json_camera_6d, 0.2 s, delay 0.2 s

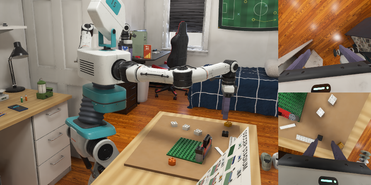R 449 116 1384, -2 96 28, 20 -27 94, 58. L -112 -257 2116, -1 96 28, 62 23 -75, 128. Base. Camera 610, 1 -96 -28
{"right": {"position": [0.449, 0.116, 1.384], "rotation": [-0.980, -0.070, 0.186, 0.198, -0.267, 0.943], "gripper": 0.058}, "left": {"position": [-0.112, -0.257, 2.116], "rotation": [0.788, -0.161, 0.594, 0.616, 0.227, -0.755], "gripper": 0.128}, "base": [0.000, 0.000, 0.000]}

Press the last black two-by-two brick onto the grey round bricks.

{"right": {"position": [0.453, 0.167, 1.370], "rotation": [-0.938, -0.112, 0.327, 0.345, -0.253, 0.904], "gripper": 0.058}, "left": {"position": [-0.112, -0.257, 2.116], "rotation": [0.788, -0.162, 0.594, 0.615, 0.227, -0.755], "gripper": 0.128}, "base": [0.000, 0.000, 0.000]}
